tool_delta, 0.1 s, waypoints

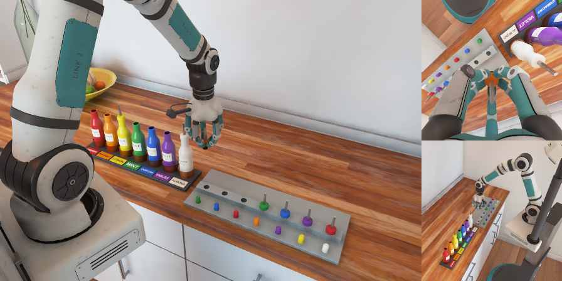R -23 572 834, 0 100 0, 47 0 88, 21, tips 0 -18 146, 17 -5 146, 11 15 146, -11 15 146, -18 -6 146. Base. Camera 774, -1 57 82, 100 1 0

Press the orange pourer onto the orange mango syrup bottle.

R566510463500500499486t500519489i474509482m483478482r515478483l525509482 B500500500
